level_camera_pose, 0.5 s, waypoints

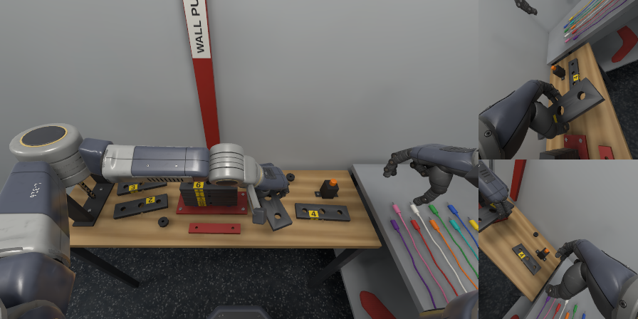R 365 372 259, -1 100 0, -27 0 96, 62, tips 15 8 124, 23 85 126, 6 86 125, -10 40 66, -22 39 59. L 81 496 308, -3 99 15, -93 2 -36, 49, tips 14 -15 125, 24 -78 125, 6 -79 126, -10 -42 57, -22 -42 52. Base. Head 0 48. Camera 1422, 0 74 67, 100 0 0
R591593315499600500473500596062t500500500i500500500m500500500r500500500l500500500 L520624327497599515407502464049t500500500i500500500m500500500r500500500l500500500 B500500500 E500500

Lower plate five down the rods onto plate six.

R591593315499600500473500596063 L516597322491599512426502433034t503460488i497520496m499520494r500498499l500500499
